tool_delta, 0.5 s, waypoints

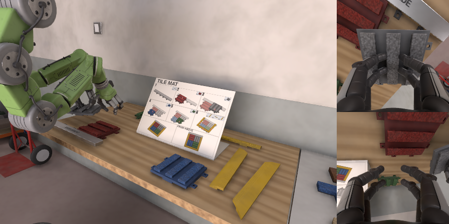R -249 322 1001, 17 85 50, -88 -10 47, 36, tips 19 -26 146, 18 25 146, -18 26 146, -18 -25 146. L -430 358 1120, 1 100 1, -100 1 9, 24, tips 18 19 146, 18 -20 146, -18 -20 146, -18 20 146. Base. Camera 1227, 2 31 95, 100 -6 0

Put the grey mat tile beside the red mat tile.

R500500499500500500501t500500500i500500501m500500500r500499500 L533511524500501554486t500488496i500516495m500516494r500484495 B500500500
